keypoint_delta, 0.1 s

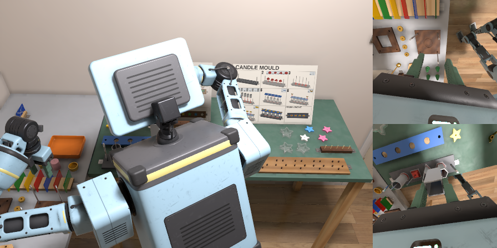R -117 937 1004, 1 100 -1, 100 -1 -5, 35. L -492 917 724, 0 100 -1, 97 -1 -25, 48. Base. Camera 1164, 1 68 73, 100 -1 0

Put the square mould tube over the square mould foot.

R442487485532500499463500503 L500500500500500500500499500 B500500500
